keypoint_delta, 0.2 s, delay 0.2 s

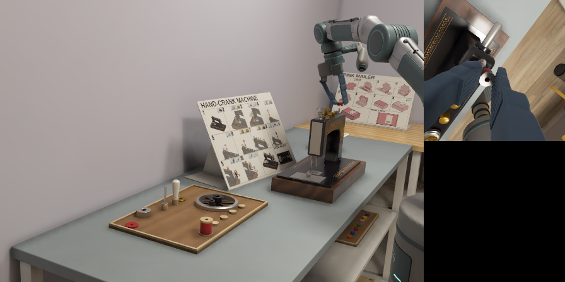R 474 254 1795, 30 95 -6, 94 -30 -16, 18. Base. Camera 521, 1 23 97, 100 -5 0

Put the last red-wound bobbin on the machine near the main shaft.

R500505506505498500496501501
